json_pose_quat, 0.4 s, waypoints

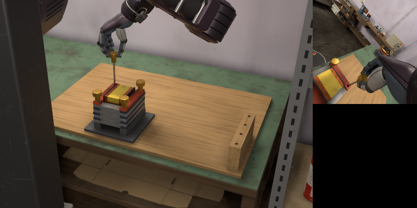R 442 -47 205, -1 0 -100, -10 99 1, 18, tips 13 23 104, 17 53 106, 3 54 105, -10 48 102, -23 49 92. Base. Camera -607 -414 700, 84 19 -51, 23 -97 1
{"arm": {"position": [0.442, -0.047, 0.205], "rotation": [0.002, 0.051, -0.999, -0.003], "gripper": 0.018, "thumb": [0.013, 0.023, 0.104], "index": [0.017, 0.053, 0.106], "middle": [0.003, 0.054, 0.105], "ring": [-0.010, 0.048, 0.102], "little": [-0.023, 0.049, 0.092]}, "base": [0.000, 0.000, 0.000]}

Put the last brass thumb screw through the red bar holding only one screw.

{"arm": {"position": [0.441, -0.047, 0.194], "rotation": [-0.002, 0.051, -0.999, 0.000], "gripper": 0.003, "thumb": [0.014, 0.034, 0.101], "index": [0.017, 0.044, 0.103], "middle": [0.003, 0.051, 0.104], "ring": [-0.010, 0.047, 0.102]}}
